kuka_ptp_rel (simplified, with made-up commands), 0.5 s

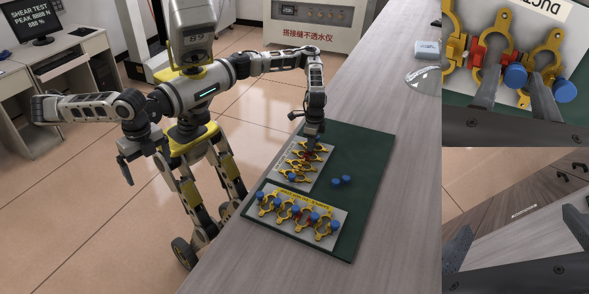R joints 13 115 13 117 -56 100 -150, 292 -362 297, 0 0 -100, 0 100 0, 110. L joints 84 64 -92 116 -96 85 -106, 390 270 58, 0 1 -100, -38 93 1, 35. Torso joints 360. Base. Camera 934 -608 881, -61 48 -63, 66 74 -8

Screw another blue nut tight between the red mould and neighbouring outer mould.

L: PTP_REL {A1 -0.03, A2 0.04, A3 0.06, A4 0.00, A5 0.03, A6 -0.02, A7 0.77}
L: GRIP(0.0)
